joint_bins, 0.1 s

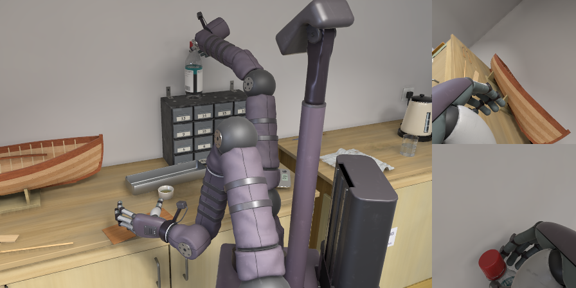R joints 17 -1 -31 66 -42 39 100, 356 -842 519, 74 -42 -53, -50 -87 0, 30, tips 17 34 139, 24 74 145, 4 84 140, -13 84 136, -27 87 120. L joints -77 51 -17 134 35 -76 82, 438 -215 143, 40 -91 -2, -91 -40 -5, 112, tips 15 21 139, 21 -106 141, 4 -105 140, -12 -106 136, -28 -108 120. Torso joints 489. Camera 115 851 806, 8 -92 -39, -100 -9 1

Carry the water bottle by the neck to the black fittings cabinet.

128 128 128 128 128 128 128 34 128 128 128 128 128 128 128 128 128 128 128 128 128 128 128 128 128 128 128 128 128 128 250 128 128 128 128 128 128 128 128 128 128 128 128 128 128 128 128
